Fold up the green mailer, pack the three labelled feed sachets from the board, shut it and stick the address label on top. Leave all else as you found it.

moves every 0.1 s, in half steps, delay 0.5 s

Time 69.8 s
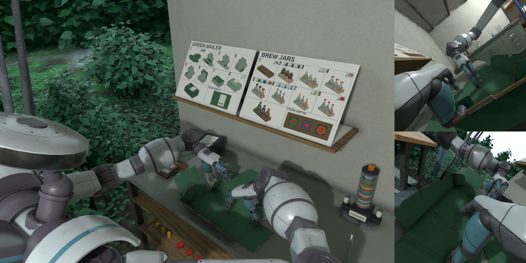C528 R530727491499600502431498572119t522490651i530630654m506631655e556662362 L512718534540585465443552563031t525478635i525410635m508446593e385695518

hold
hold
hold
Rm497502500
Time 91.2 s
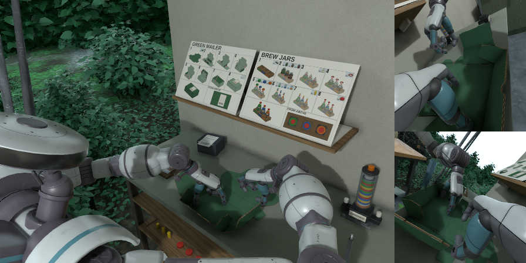C528 R543713496488598513434483573025t525527634i525591636m508554593e556661363 L498727511500600500400500507067t521502654i521382655m508446591e361688525

R503530503e497508503
R502516504
Rt500499500
R502512504
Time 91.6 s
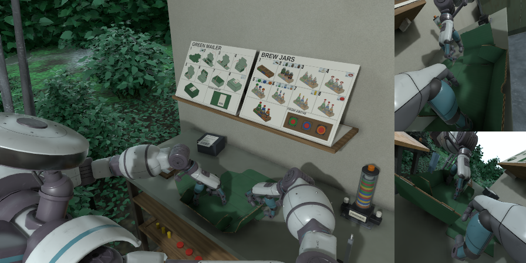C528 R549727493491599509434488574026t524527633i525591636m508554593e555665362 L498727511500600501400500507067t521502654i521382655m508446591e361688525

hold
hold
R495510509t500498502
R490510515500500503500
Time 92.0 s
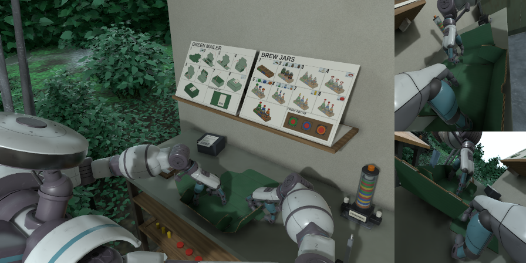C528 R549732493493599509434488574025t524527633i525591636m508554593e555666363 L498727511500600501400500507067t521501654i521382654m508446591e361688525

R488508518
R488510518
hold
R493512512t500502501
hold
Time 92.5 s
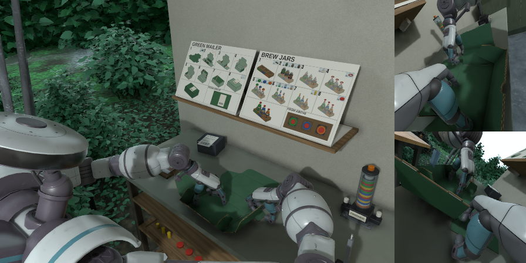C528 R549732493493599509434489574026t524526632i525591636m508554593e555666363 L498727511500600501400500507067t521501654i521382654m508446591e361688525

Rt501504500
R495514509t500505499
R496512507
R499508504t500506498
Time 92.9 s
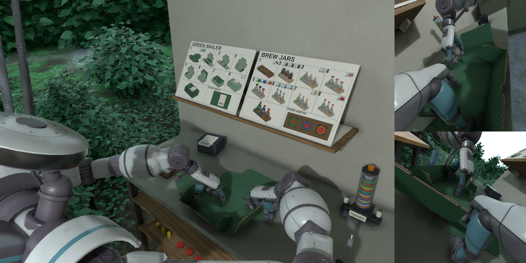C528 R547731495493599509434489574029t524523634i525591636m508554593e554666364 L498727511500600501400500507067t521502654i520383654m508446591e361688525

R498502506t500507498
R496496507
R495490509t501507498
R494488511t501507497
R493488512t501508497
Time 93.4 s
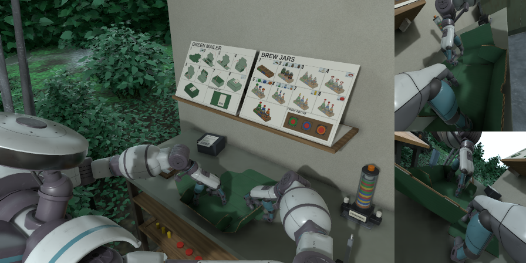C528 R547731495493599509434489574029t524523635i525591636m508554593e554666365 L498727511500600501400500507067t521502654i521382654m508446591e361688525

R491486514
R490484515t501508497
R489484517502500504500
R488484518505500507500t501508497
